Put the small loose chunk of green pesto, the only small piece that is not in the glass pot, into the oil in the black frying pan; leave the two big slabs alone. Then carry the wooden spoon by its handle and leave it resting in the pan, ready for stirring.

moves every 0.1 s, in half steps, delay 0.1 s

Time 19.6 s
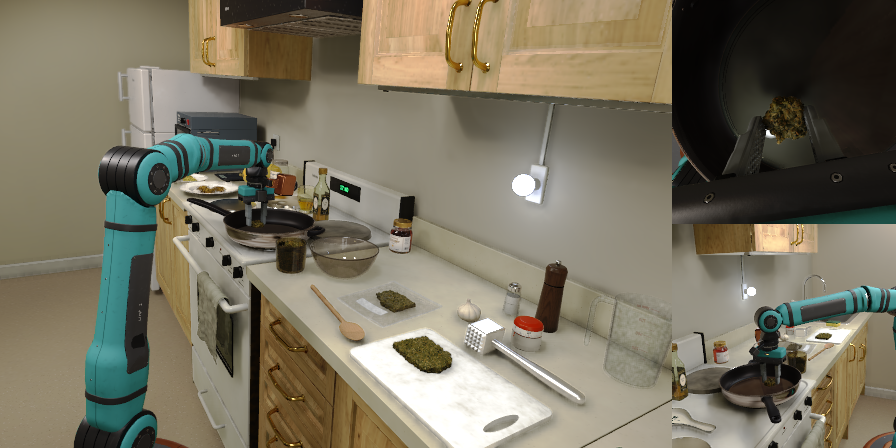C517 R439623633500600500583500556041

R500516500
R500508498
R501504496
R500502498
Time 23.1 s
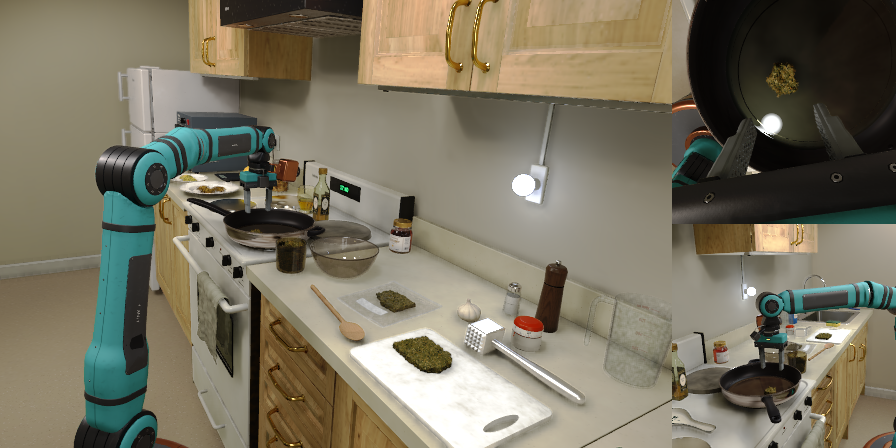C517 R443604626500600500584500555061

R561476383500508500497
R564492380500506500496
R562496378500506498497
R564496378498506498500
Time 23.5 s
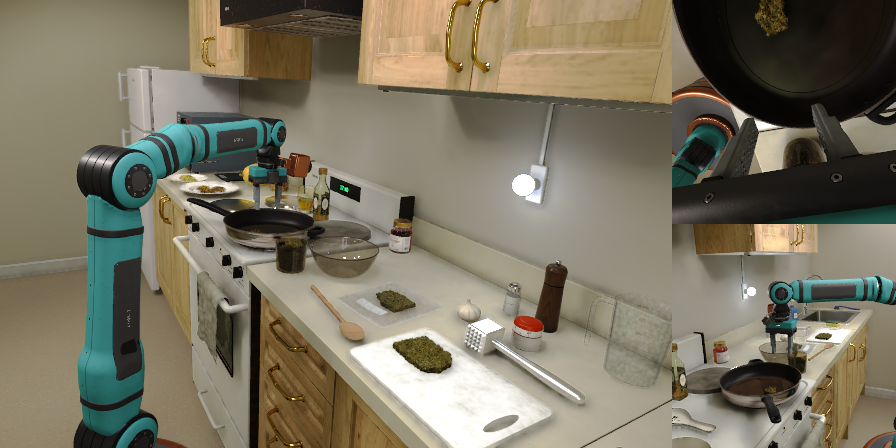C517 R454600606499600501586500551055

R564498378498508498497
R564498380
R564498380500506500497
R564498380498506500500
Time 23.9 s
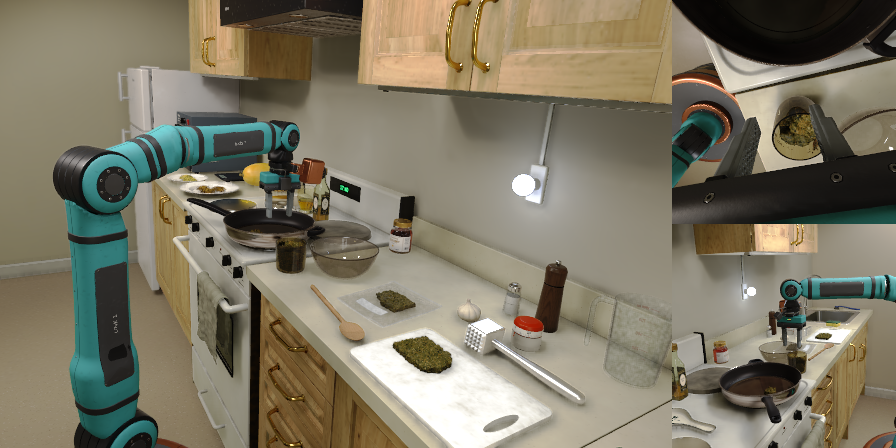C517 R465600585500600500588500548049

R564498380498508498497
R564500380498508498500
R562498380498508498497
R564500380
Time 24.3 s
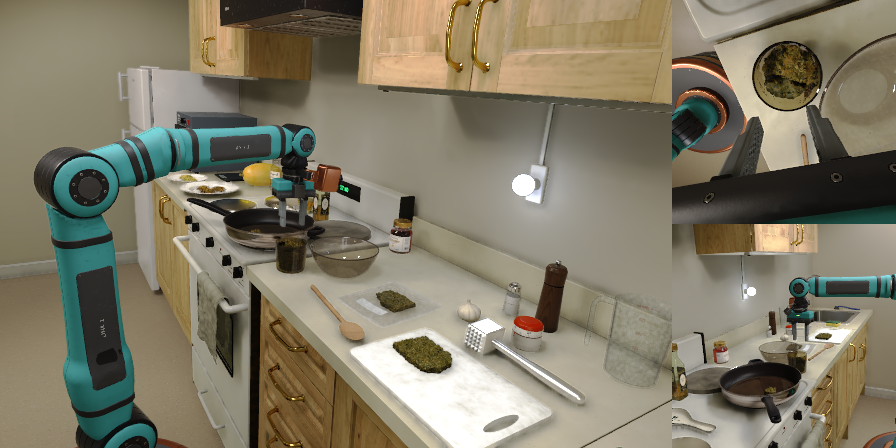C517 R477600564500600501590500544043

R564504380498506500497
R564512380500506498500
R561526383500508498500
R556548391498506498500
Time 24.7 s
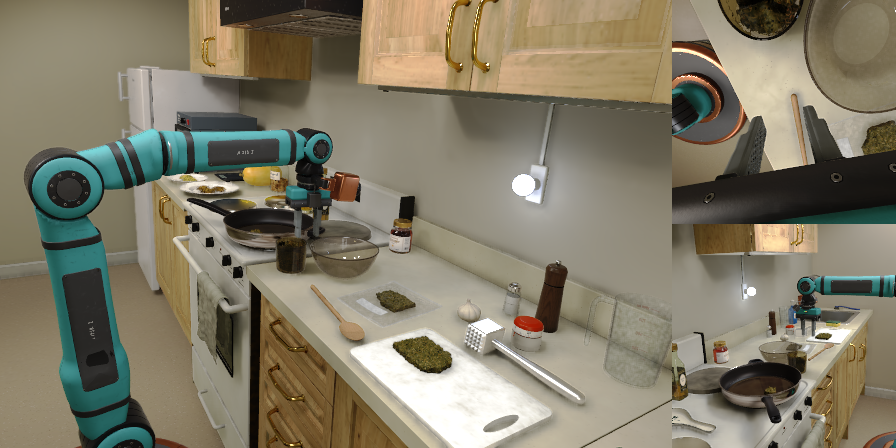C517 R488601544499600501592500540040

R552568402
R542582419498502500500
R533584438
R520570458
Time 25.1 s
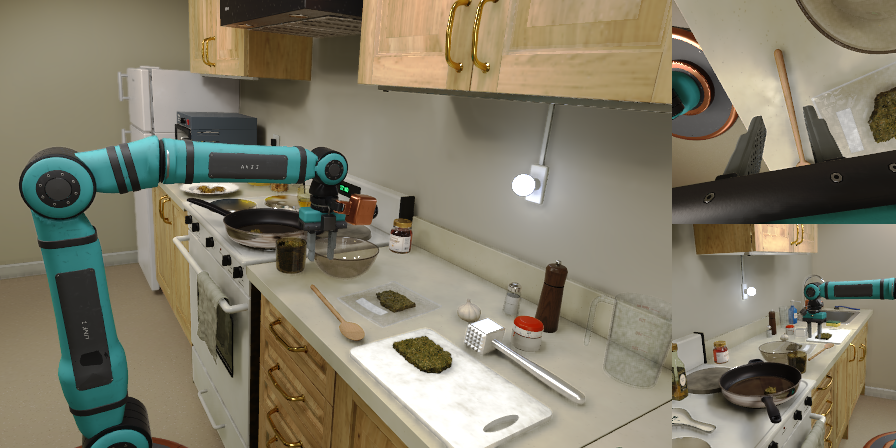C517 R497613527499600501593500538040

R512552473
R506528487498500498500
hold
hold
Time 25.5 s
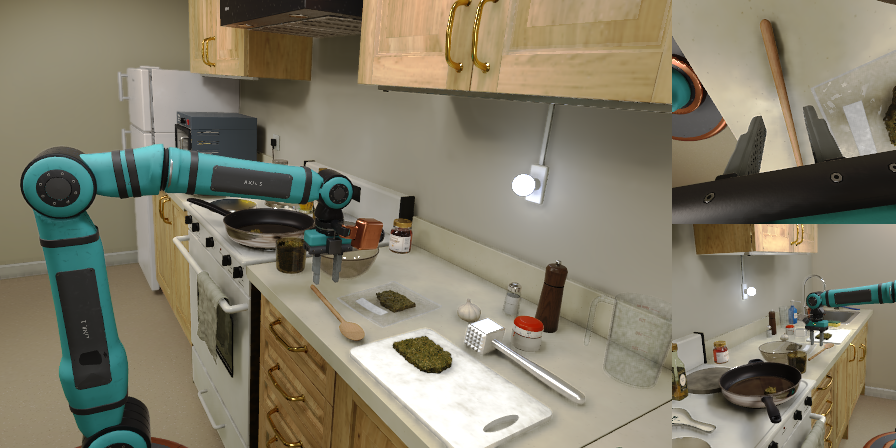C517 R499622523500600500593500538040

hold
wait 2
R496498501
hold
hold
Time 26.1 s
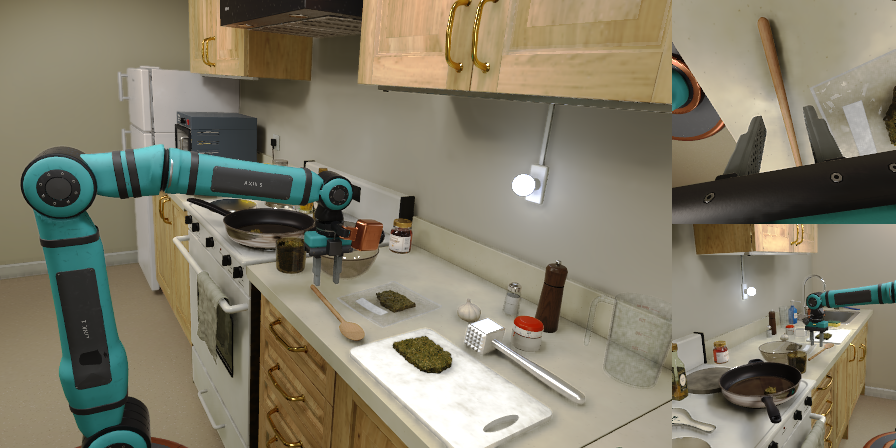C517 R499622523500600500593500538040

hold
R498508500500500500496
R498520500
R498538500500500500496
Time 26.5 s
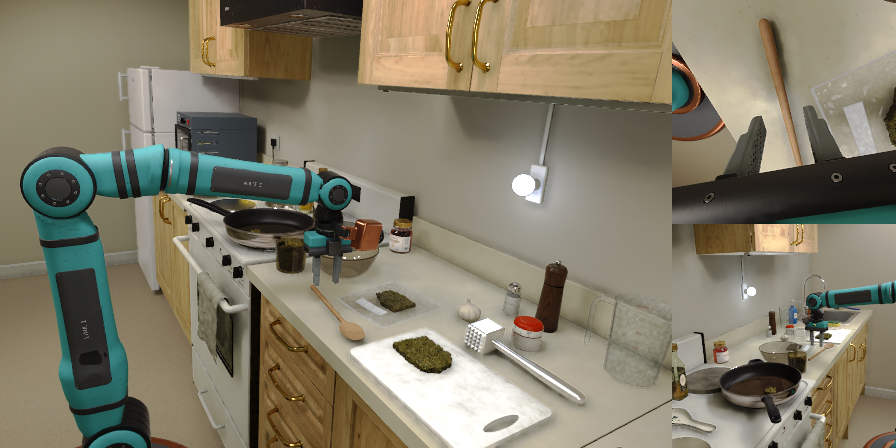C517 R499623523500600500593500538036

R498546498
R498546498
R498538498500500500495
R498530498
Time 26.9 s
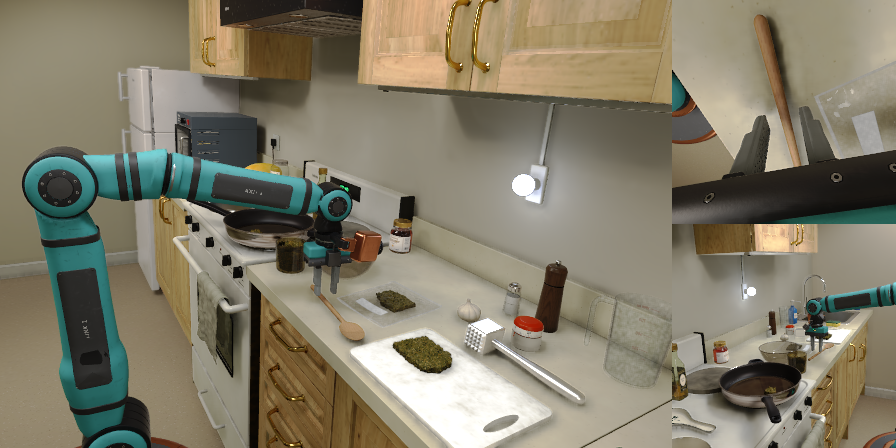C517 R499631523500600500593500538027

R496522499500500500495
R496514499
R498504500500500500495
hold
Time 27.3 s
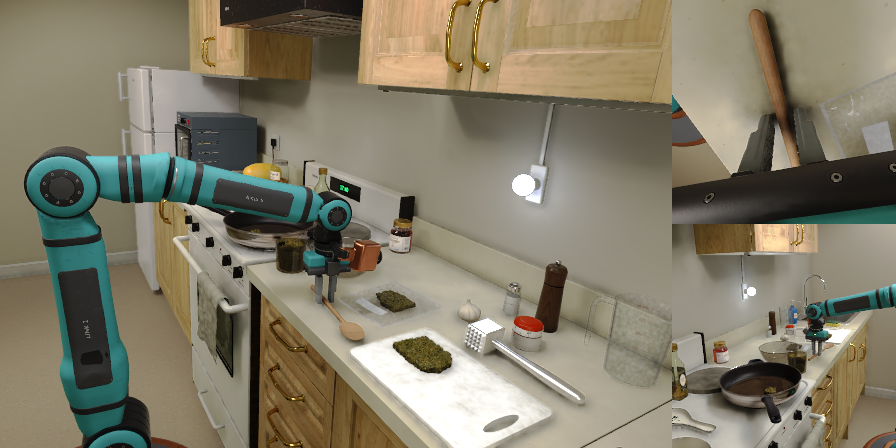C517 R499635523500600500593500538017

R498498500500500500495
hold
R498496500500500498497
hold
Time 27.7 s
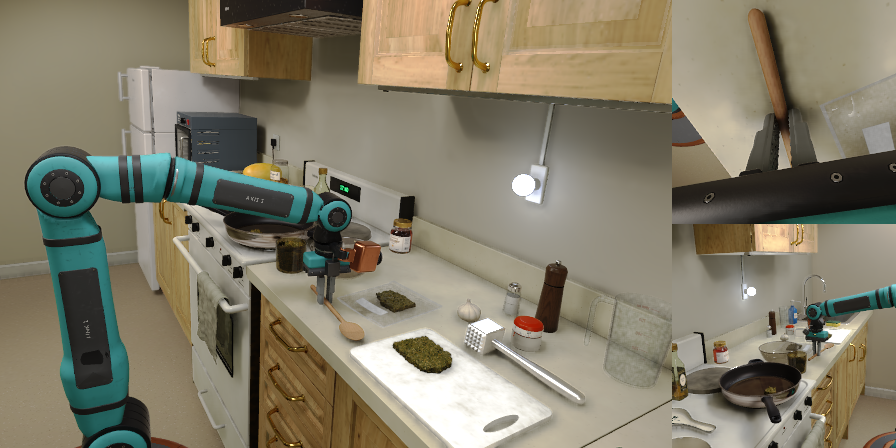C517 R499635523499600500593501538011

R498496498500500500497
R498498500500500500500
R498496500
R498486500
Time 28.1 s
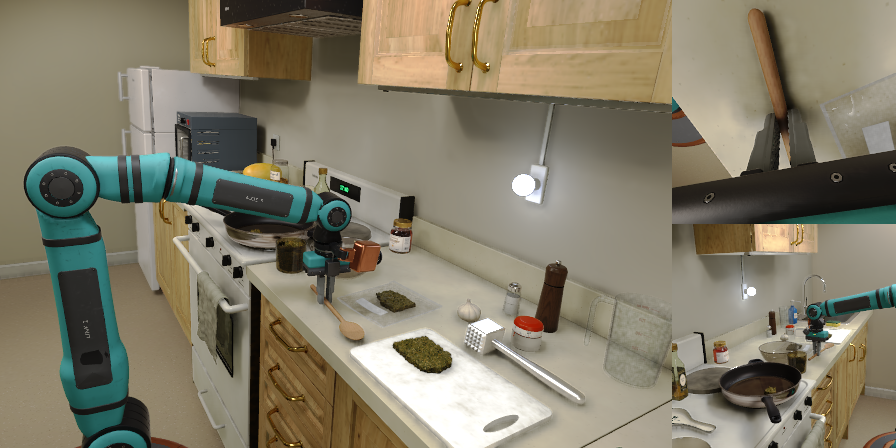C517 R499635523500600500593500538011

R498472500
R498452500
R498432500
R498410498
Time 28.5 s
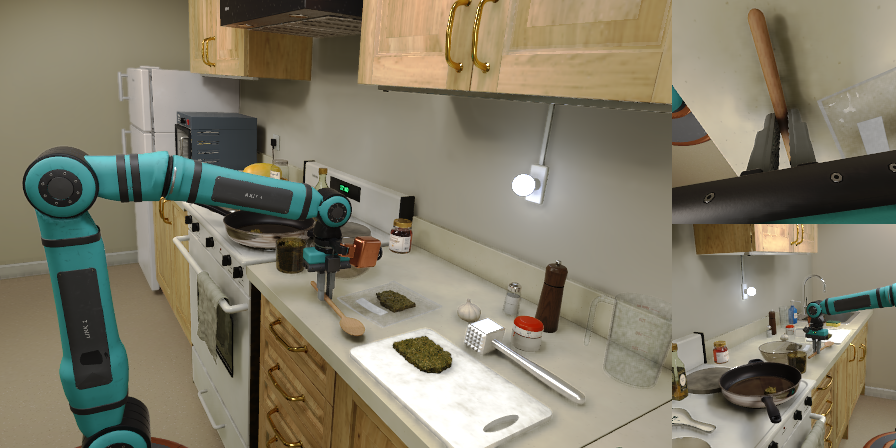C517 R499630523500600500593500538011

R498396498
R498398500
R498410500
R498432500
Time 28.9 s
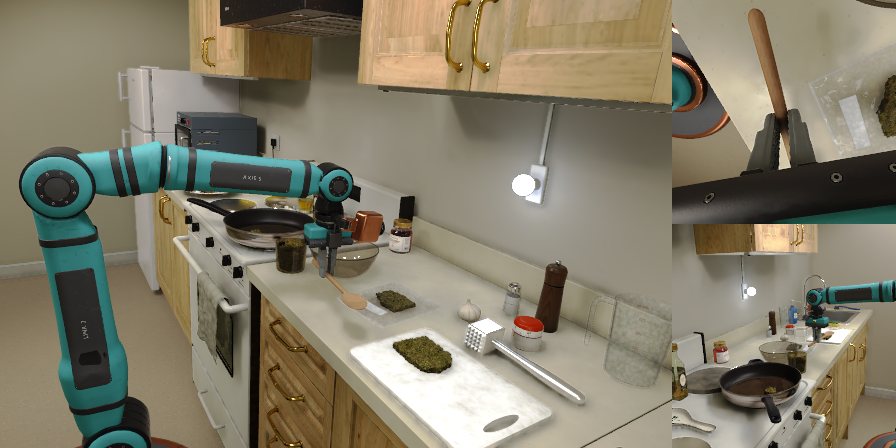C517 R499613523500600500593500538011

R498450500
R498472500
hold
hold
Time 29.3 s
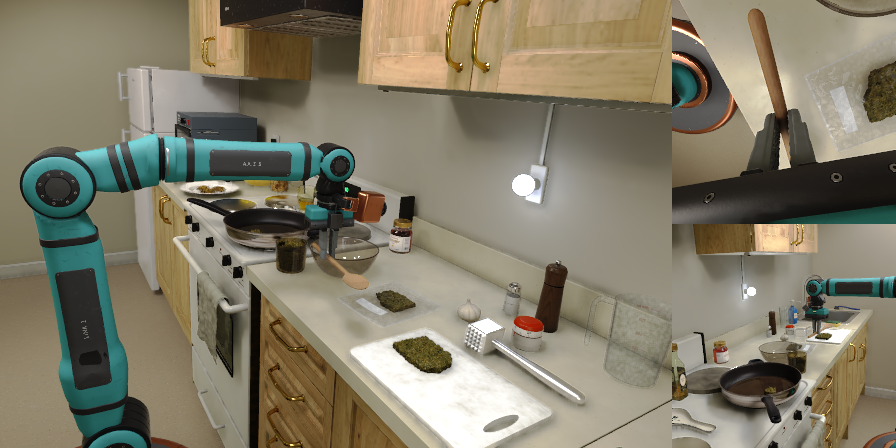C517 R499605523500600500593500538011

hold
R492496513
R484492528
R472484557
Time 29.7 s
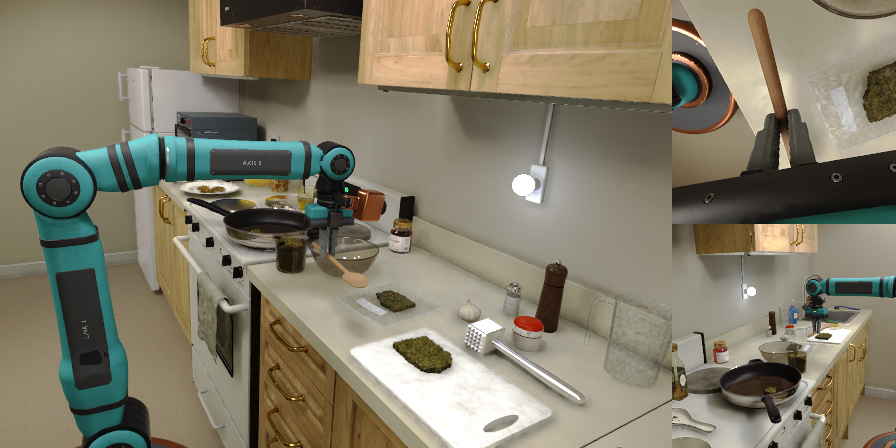C517 R498604525500600500593500538011

R463478577500498500500
R453474602502496502500
R447472614506496503500
R442472623508494503500
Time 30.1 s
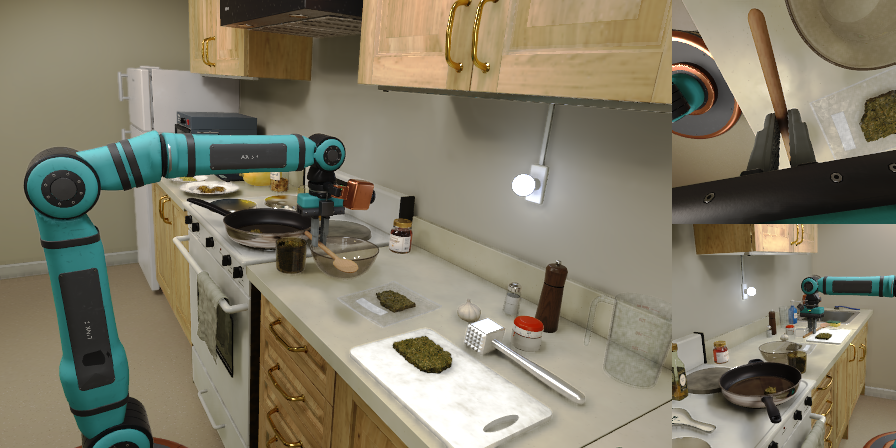C517 R491601541499600500592500539011

R442474625508494503500
R442476625507494505500
R442480625509494505500
R442484625509494505500
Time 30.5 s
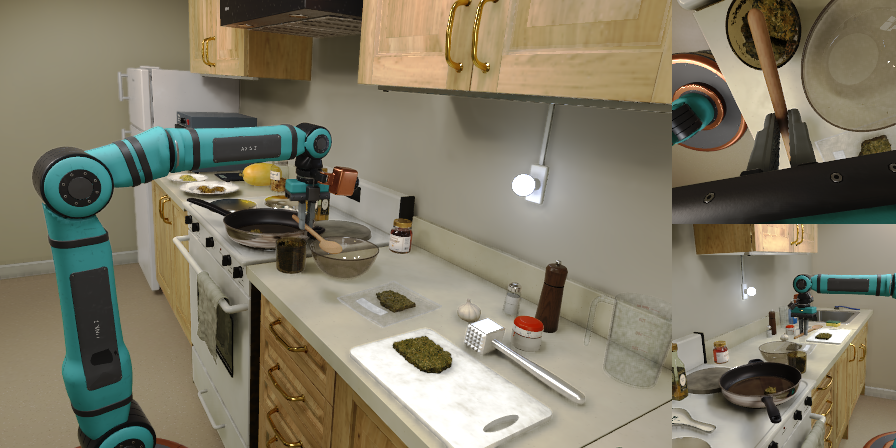C517 R481597563497600504591501542011

R439486627510492503500
R439490627507492505500
R441492627507492505500
R441496627509494505500
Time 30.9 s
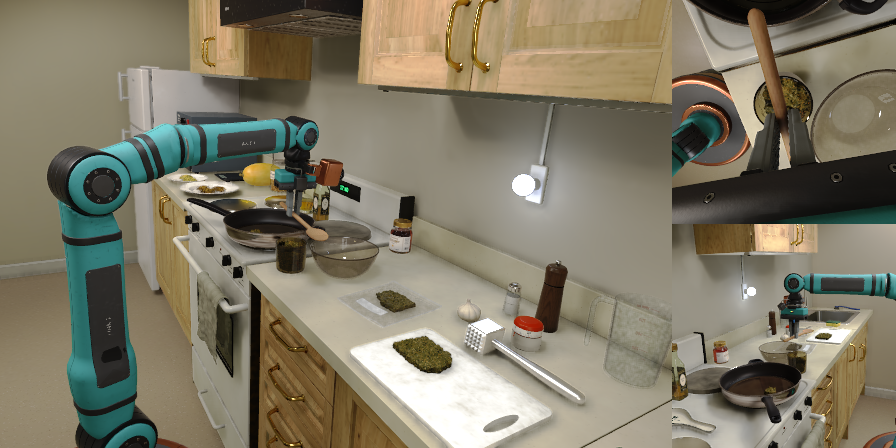C517 R471595585495600508589501546011

R441496627510494503500
R441496627510494503500
R442498625507492505500
R441498627509492505500
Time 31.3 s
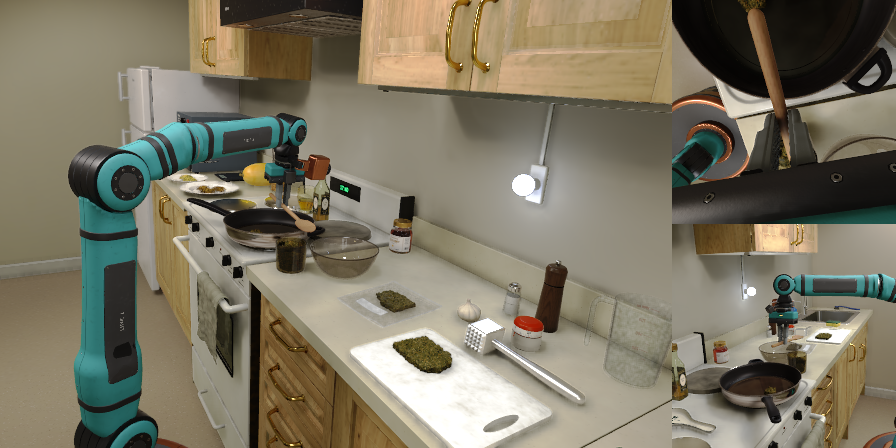C517 R461595607492599512587501550011

R441498627509492505500
R441496627509494505500
R442496625507494505500
R444498625507494505500
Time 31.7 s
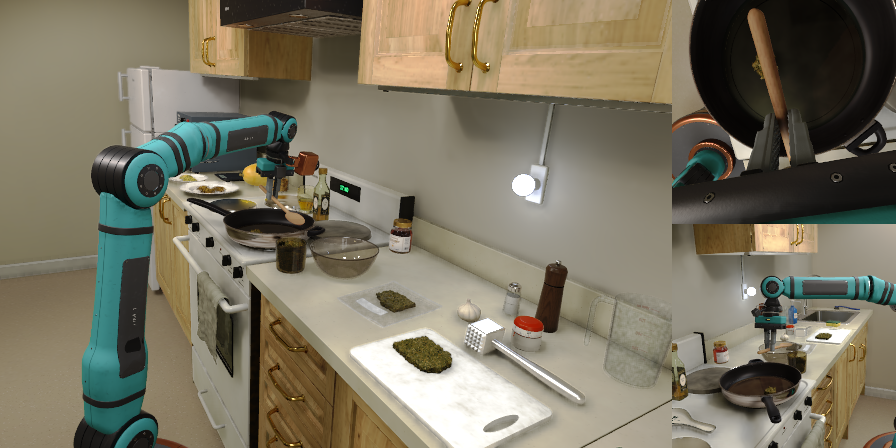C517 R451595630489598516584501553011

R444500625510492503500
R444508623510494503500
R447520620508494503500
R453542600506496503500
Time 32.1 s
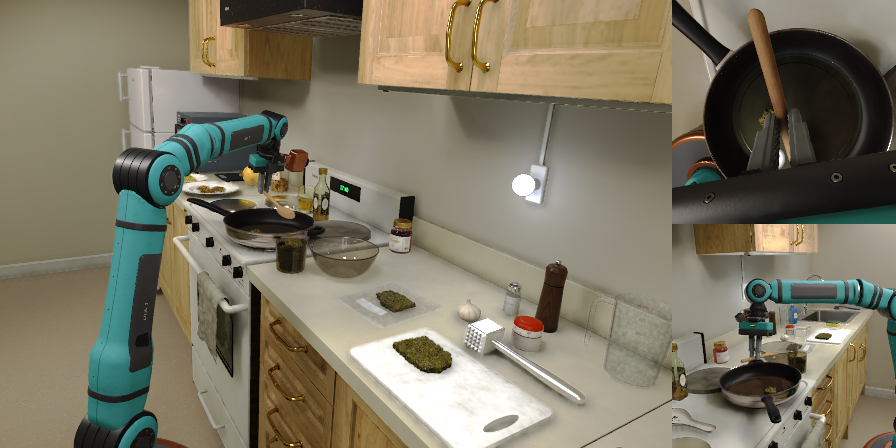C517 R441597652486597520582500557011

R464558580
R477558549
R486546526
R495526509
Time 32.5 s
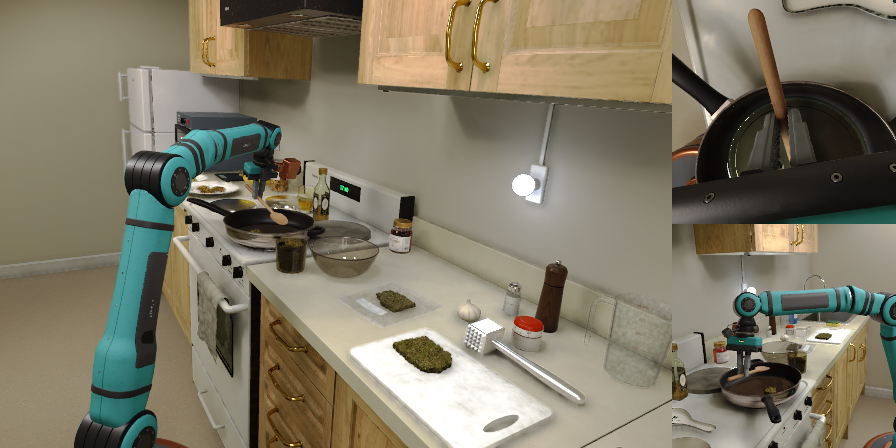C517 R435607663485597521582500558011

R500512500
hold
hold
hold
